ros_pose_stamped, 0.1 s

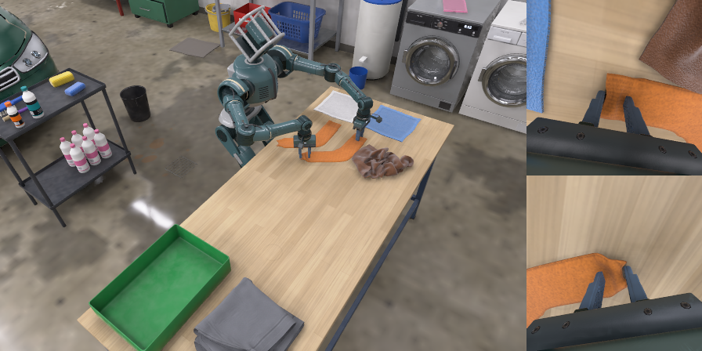R 454 -165 13, 3 2 -100, -84 -54 -4, 33. L 622 127 13, 0 -4 -100, -2 -100 4, 33. Base. Camera 1217 -1493 1350, -45 57 -69, 81 58 -4
right_pose: {position: {x: 0.4539, y: -0.1652, z: 0.0134}, orientation: {x: -0.877, y: 0.480, z: -0.009, w: 0.018}}
right_gripper: {position: 0.0333}
left_pose: {position: {x: 0.6215, y: 0.1271, z: 0.0134}, orientation: {x: 1.000, y: -0.008, z: 0.001, w: 0.020}}
left_gripper: {position: 0.0326}
base: {forward: 0.0000, left: 0.0000, turn_left: 0.000}

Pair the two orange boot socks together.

right_pose: {position: {x: 0.4548, y: -0.1642, z: 0.0094}, orientation: {x: -0.877, y: 0.480, z: -0.011, w: 0.014}}
right_gripper: {position: 0.0285}
left_pose: {position: {x: 0.6215, y: 0.1265, z: 0.0094}, orientation: {x: 1.000, y: -0.004, z: 0.000, w: 0.017}}
left_gripper: {position: 0.0288}
base: {forward: 0.0000, left: -0.0001, turn_left: 0.000}
